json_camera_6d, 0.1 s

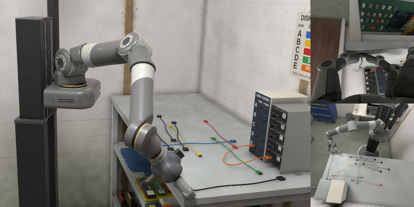R 106 285 1290, 54 68 50, -34 -37 86, 17, tips 0 -20 158, 30 125 157, 0 20 161, -30 124 157. Base. Camera 613, 5 -97 -26
{"arm": {"position": [0.106, 0.285, 1.290], "rotation": [-0.770, 0.637, -0.037, -0.344, -0.365, 0.865], "gripper": 0.017, "thumb": [0.000, -0.020, 0.158], "index": [0.030, 0.125, 0.157], "middle": [0.000, 0.020, 0.161], "ring": [-0.030, 0.124, 0.157]}, "base": [0.000, 0.000, 0.000]}

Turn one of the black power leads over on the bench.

{"arm": {"position": [0.106, 0.285, 1.290], "rotation": [-0.770, 0.637, -0.037, -0.344, -0.365, 0.865], "gripper": 0.015, "thumb": [0.000, -0.020, 0.158], "index": [0.030, 0.123, 0.158], "middle": [0.000, 0.017, 0.159], "ring": [-0.030, 0.124, 0.158]}, "base": [0.000, 0.000, 0.000]}
